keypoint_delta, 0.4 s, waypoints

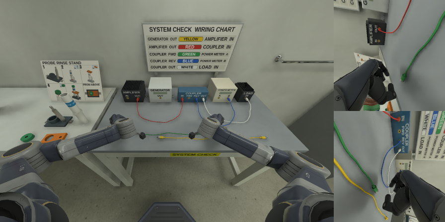R 297 510 384, 71 71 1, -1 0 100, 12, tips 17 28 107, 18 66 108, 6 44 74, -10 40 66, -21 39 60. L -296 509 381, -71 70 0, 1 1 -100, 13, tips 17 -27 106, 17 -66 108, 6 -44 74, -10 -40 66, -21 -39 59. Base. Head 0 44. Camera 564, 0 70 72, 100 0 0

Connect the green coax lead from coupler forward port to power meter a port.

R500555498500499505500499496t500500500i500500500m500500500r500500500l501500500 L500556502500499499499499490t500500500i500500499m500500500l500500500 B500500500
